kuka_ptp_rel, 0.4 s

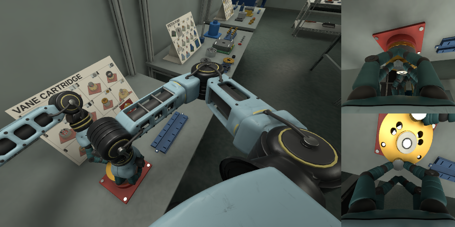R joints 82 26 -90 127 -98 92 -32, 301 -27 114, 0 0 -100, 68 -73 0, 17, tips 18 -16 130, 19 17 130, -19 6 130, -19 -4 131. L joints 81 17 -88 77 -72 96 -20, 412 24 105, -47 -8 -88, 16 -99 0, 0, tips 19 4 129, 19 -5 130, -19 -16 130, -19 17 130. Torso joints 678. Base. Camera 118 -45 574, 53 -38 -76, -58 -81 0

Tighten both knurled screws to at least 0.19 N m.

R: GRIP(2.4)
R: SET_index({index_x -1.0, index_y 0.0, index_z 0.0})
L: PTP_REL {A1 0.49, A2 -2.81, A3 -0.59, A4 -2.44, A5 -1.05, A6 2.31, A7 -6.45}
